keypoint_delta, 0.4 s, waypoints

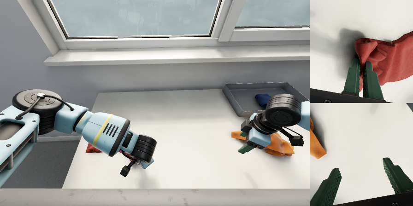R 356 477 216, 0 100 0, -49 0 -87, 70. L -75 592 204, -19 96 23, -60 -29 75, 7. Base. Head 0 48. Camera 1379, 0 74 67, 100 0 0

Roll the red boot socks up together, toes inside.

R500500500500500500500500500 L506499493504502493499499500 B500500500 E500500
